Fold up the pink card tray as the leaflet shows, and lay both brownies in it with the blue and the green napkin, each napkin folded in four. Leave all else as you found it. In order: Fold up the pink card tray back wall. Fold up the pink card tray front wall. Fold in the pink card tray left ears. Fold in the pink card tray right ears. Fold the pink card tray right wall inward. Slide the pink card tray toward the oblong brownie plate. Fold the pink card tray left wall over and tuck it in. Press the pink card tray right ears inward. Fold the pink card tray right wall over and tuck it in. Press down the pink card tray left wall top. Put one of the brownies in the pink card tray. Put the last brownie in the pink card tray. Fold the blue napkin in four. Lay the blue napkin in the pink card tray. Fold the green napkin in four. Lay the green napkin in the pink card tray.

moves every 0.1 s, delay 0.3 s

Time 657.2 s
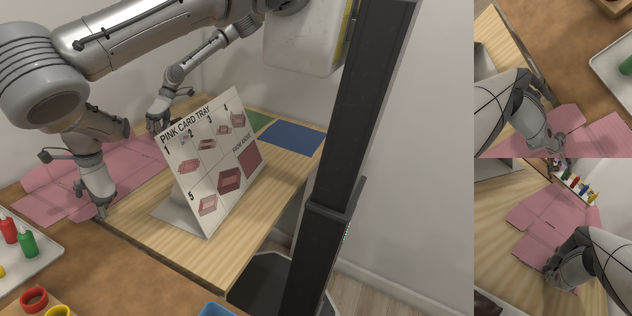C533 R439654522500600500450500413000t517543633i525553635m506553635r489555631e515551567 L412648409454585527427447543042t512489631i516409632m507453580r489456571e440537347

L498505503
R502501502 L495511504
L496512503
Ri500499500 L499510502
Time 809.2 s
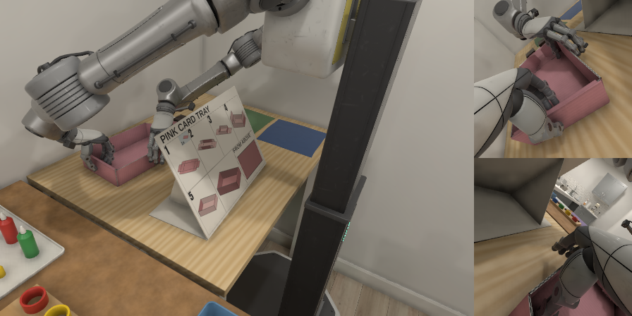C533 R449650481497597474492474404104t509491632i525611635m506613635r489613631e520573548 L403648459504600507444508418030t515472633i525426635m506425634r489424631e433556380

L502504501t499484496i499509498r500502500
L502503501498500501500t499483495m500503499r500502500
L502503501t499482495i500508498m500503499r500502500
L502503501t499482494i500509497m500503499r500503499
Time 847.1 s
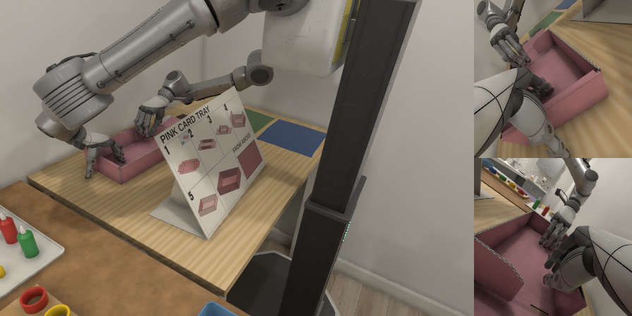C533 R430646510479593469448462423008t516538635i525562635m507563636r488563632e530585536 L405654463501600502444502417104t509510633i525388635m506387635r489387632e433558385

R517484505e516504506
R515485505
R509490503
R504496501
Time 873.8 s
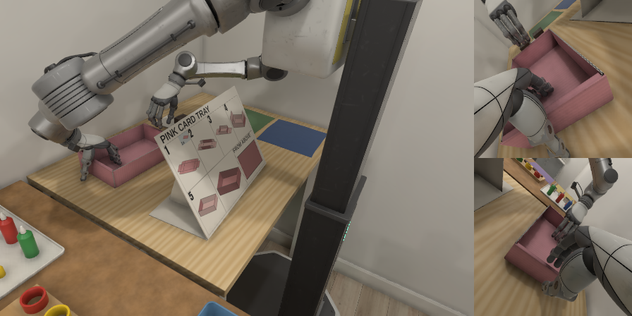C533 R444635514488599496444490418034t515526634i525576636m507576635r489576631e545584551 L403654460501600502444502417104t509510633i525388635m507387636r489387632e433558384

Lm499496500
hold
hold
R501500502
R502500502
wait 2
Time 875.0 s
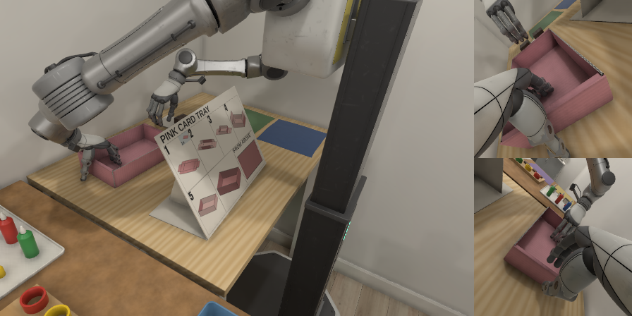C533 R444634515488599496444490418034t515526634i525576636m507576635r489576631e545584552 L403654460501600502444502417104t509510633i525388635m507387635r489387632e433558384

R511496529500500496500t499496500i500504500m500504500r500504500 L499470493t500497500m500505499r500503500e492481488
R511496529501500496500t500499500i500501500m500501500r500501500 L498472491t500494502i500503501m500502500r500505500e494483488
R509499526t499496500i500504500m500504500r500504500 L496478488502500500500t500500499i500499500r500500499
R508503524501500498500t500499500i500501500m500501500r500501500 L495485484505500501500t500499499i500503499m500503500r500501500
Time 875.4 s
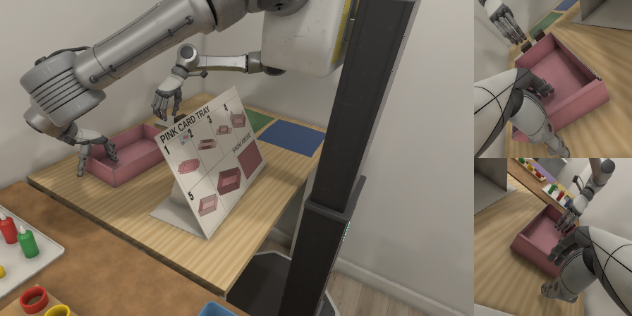C533 R448632526493600496444493417042t514522634i525580636m507580635r489581631e547581557 L401647457500600500444500417102t509508634i525390636m506389636r489389632e431553379

R508506523501500499500t499496500i500504500m500504500r500504500 L495489481506500502500t500498499i500501499m500505500r500504500
R508505523502500499500t500499500i500501500m500501500r500501500 L495490481505500502500t501495500i500502499m500505500
R509505522502500499500t499496500i500504500m500504500r500504500 L495494485503500501500t501495500i500504500m500505500r500505500
R509505523502500499500t500499500i500501500m500501500r500501500 L495499489t501495500i500505500m500505500r500505500
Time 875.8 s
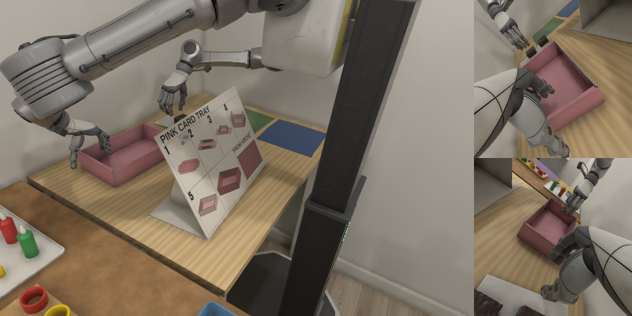C533 R451632536497600496444495417048t513519634i525583636m507583635r489583631e548578562 L400639453499600502444501417097t510504634i525392636m506391635r489391631e430547371

R509506523502500499500t499496500i500504500m500504500r500504500 L495501492i500505500m500504500
R507505522t499493500i500506500m500506500r500507500 L496501493t500495500i500501500m500501500
R505503513t498490500i500509500m500509500r500510500 L498500495t500499500i500502500m500501500
Rt499491500i500508500m500508500r500508500
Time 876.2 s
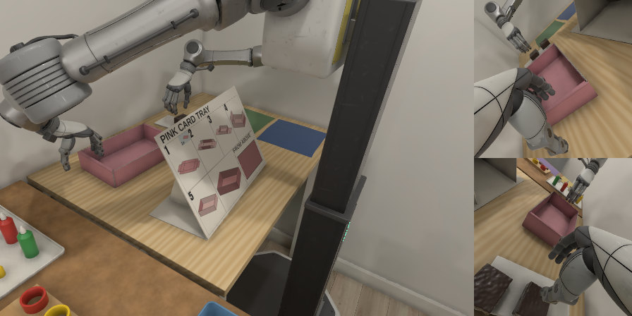C533 R454634545499600498444498417054t513516634i525586636m507586635r489586631e550576565 L397636446497600508444505417085t510499634i525397636m506398635r489397631e432546366

R502500500r500505500 L501499499
Lt500501500
hold
R501499500
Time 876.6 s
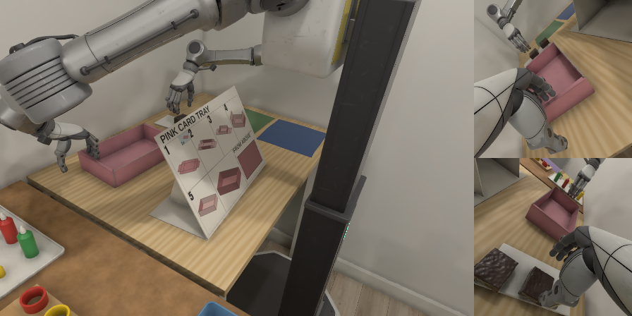C533 R456636553499600500444499417073t511506634i525595636m507595635r489596632e551575566 L395636444497600508444505417079t511496634i525401635m506401635r489400631e432546365

hold
L501499500
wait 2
L501502500
L500506500
L501506499
L501504499
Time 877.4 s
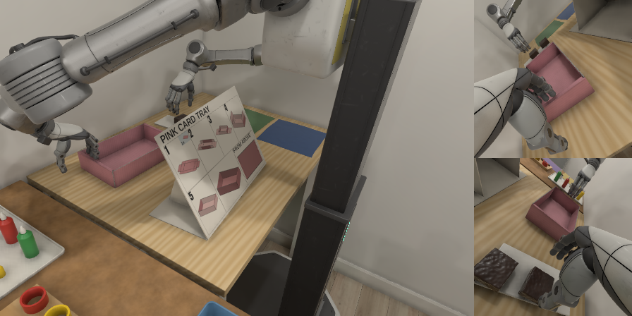C533 R456636553499600500444500417077t511504634i525597636m507597635r489598632e551575566 L395637444497600508444505417079t511496634i525401635m506401635r489400631e432546366

L501504499
L501505499m501501500
L501507499m501501501
L501508499
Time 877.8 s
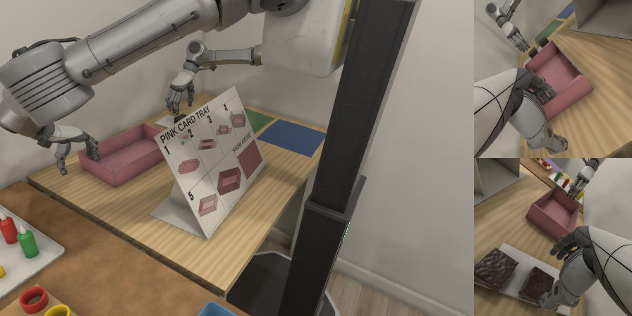C533 R457636553499600500444500417077t511504634i525597636m507597635r489598632e551575566 L395639444497600508444505417079t511496634i525401635m506401635r489400631e433547367

hold
hold
L502507498m500502502
hold
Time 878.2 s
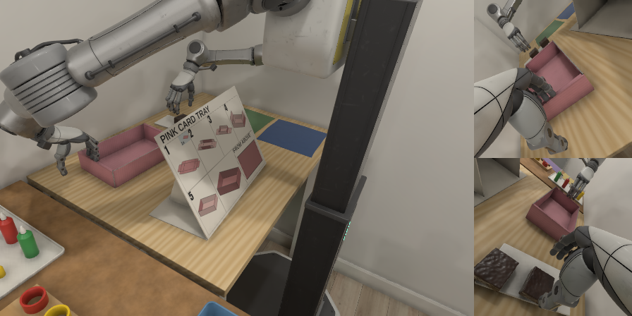C533 R457636553499600500444500417077t511504634i525597636m507597635r489598632e551575566 L395639444498600510444507417079t511496634i525401635m507400634r489400631e433548367

hold
Lm500502503
R501502501 L501503498
R501508503 L501494498i499501500
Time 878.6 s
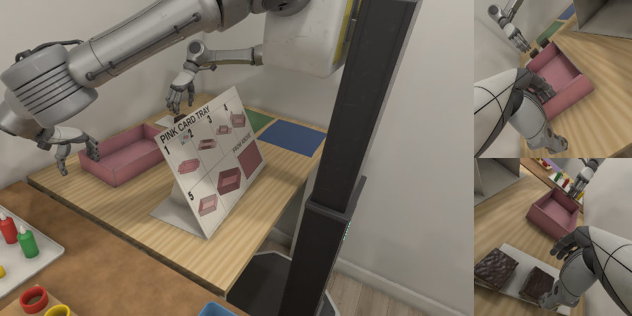C533 R457636553499600500444500417077t511504634i525597636m507597635r489598632e551575566 L395639444498599510444507418079t511496634i525401635m507400634r489400631e433548367

R501512505 L501485496e496487494
R501514505 L501477493m500501500e496482490
R502513504 L501473488i501500500m500499498e498481487
R503513502501500500500 L501473487e499483487
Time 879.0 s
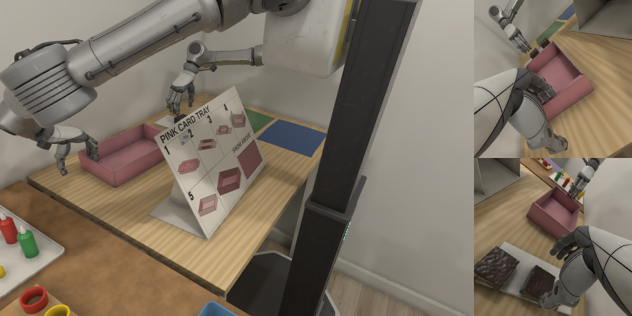C533 R457637553499600500444500417077t511504634i525597636m507597635r489598632e551576566 L395639444498599510444507417079t511496634i525401635m506401636r489400631e433548367

R503513501 L500474487
R501513500 L499475488
R500513500 L499474488
R501513500 L500474488
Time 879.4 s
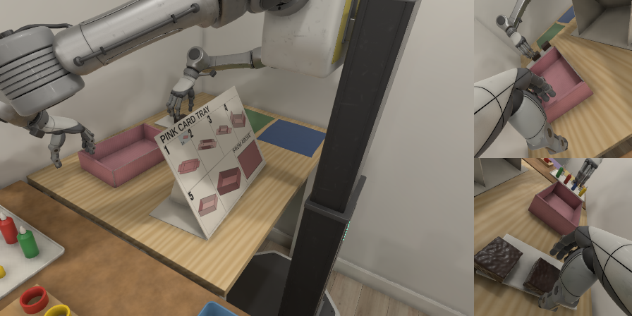C533 R457643555500600500444500417077t511504634i525597636m507597635r489598632e550576564 L394630440497600508444505417078t511496634i525402635m507402636r489400631e432540360

R502511500 L500478489
L501488494
hold
hold
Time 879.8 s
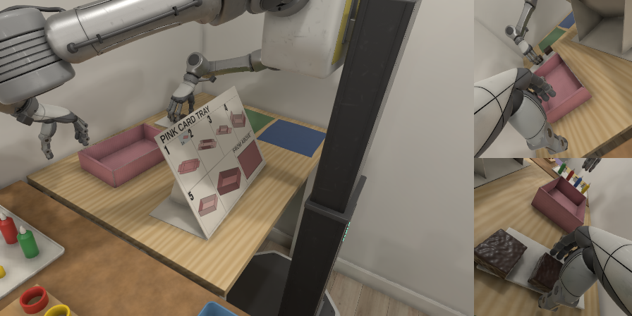C533 R457650555500600500444500417077t511504634i525597636m507597635r489598632e548578562 L394618435497600508444505417079t511496634i525402635m507401635r489400631e433533354

hold
Rt500503500i500499500m500497500r500498500
Rt501505500i500497500m500495500r500496500
Rm500495500r500495500
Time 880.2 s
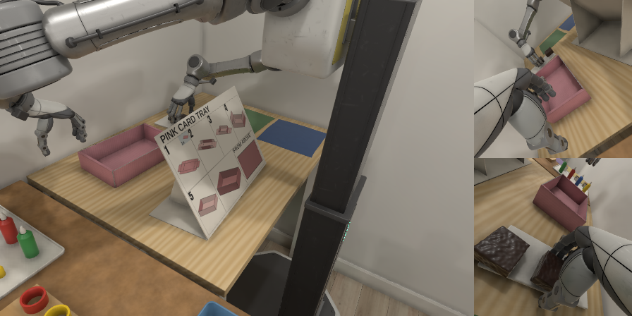C533 R457652555500600500444500417077t511504634i525597636m507597635r489598632e548578562 L393615433497600508444505417079t511496634i525402635m507401635r489400631e433531353

Rt501504500i500497500m500495500r500495500
Rt501504500i500497500m500495500r500495500
R501500500t501504500i500497500m500495500r500495500
Rt501504500i500496500m499500500r500495500
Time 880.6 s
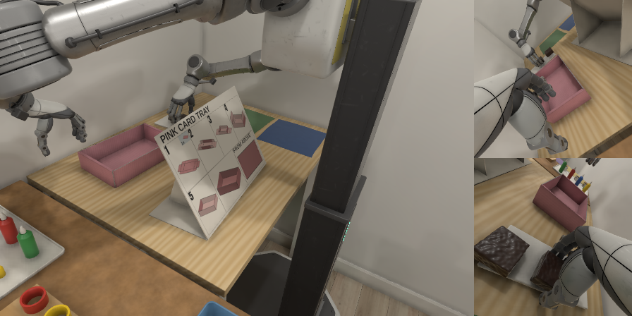C533 R457652555500600501444500417069t512508634i525595636m507593635r489595632e548578562 L393615433497600508444505417079t511496634i525402635m507401635r489400631e433531353

Rt501504500i500496500m500501500r500495500
Rt501504500i500496500r500495500
Rt500499500i500495500r500499500
hold
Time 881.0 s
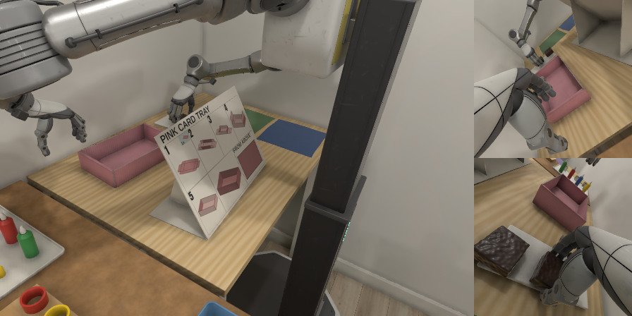C533 R457652555500600501444500417061t512513634i525591636m507588635r489588632e548578562 L393615433497600508444505417079t511496634i525402635m507401635r489400631e433531353

Rt500504500i500499500m500499500r500499500
Rt501507500
Rm500498500
Ri500498500
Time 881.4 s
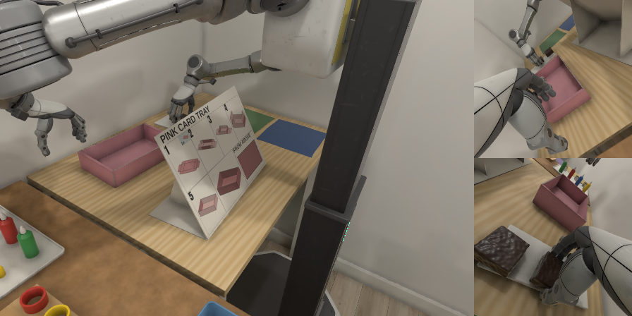C533 R457652555500600501444500417059t512512634i525586636m507589635r489586632e548578562 L393615433497600508444505417079t511496634i525402635m507401635r489400631e433531353

Rt500504500
hold
R501498500t500503500
R501495500t500504500i499497500m500498500
R501493501
R502492501t500504499i500496499
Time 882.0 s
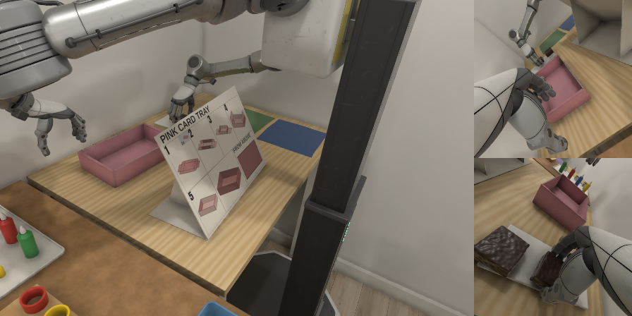C533 R457652555500600501444500417056t513515634i525587636m507588635r489586632e548578562 L393615433497600508444505417079t511496634i525402635m507401635r489400631e433531353

R501490499t500505499r500498499
R500485496t500505500r500499499e499499500
R498480494t500505500r500499500
R497479493
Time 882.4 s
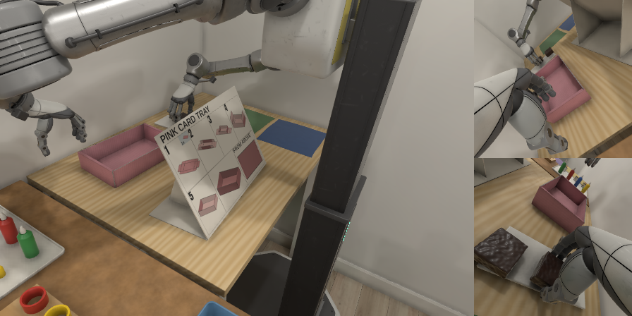C533 R457650555500600501444500417054t513516634i525586636m507586635r489586632e548578563 L393615433497600508444505417079t511496634i525402635m507401635r489400631e433531353

R495478490
R491479483
R487480477
R485480473
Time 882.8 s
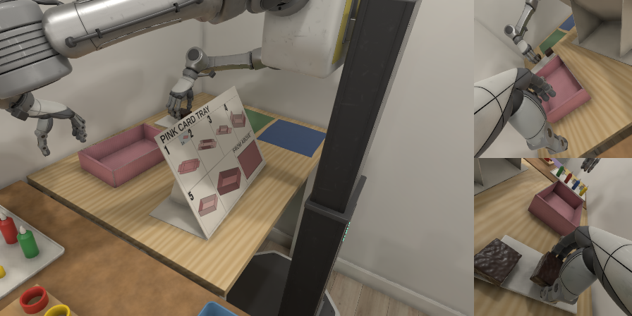C533 R456643553500600501444500417053t513516634i525586635m507586635r489585631e549577564 L393615433497600508444505417079t511496634i525402635m507401635r489400631e433531353

R484482471
R483490469
R481496468499500500500t500505499m500499499
R481498467t499505499
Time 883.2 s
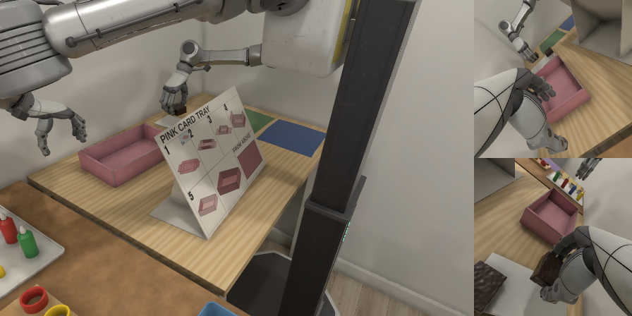C533 R450634544500600501444501417053t513516634i525585635m507586635r489585632e546576564 L393615433497600508444505417079t511496634i525402635m507401635r489400631e433531353

R481498466t499504500m500499500
R481498466t499504500
R482498467t499504499
R482498467t499504499e477501479
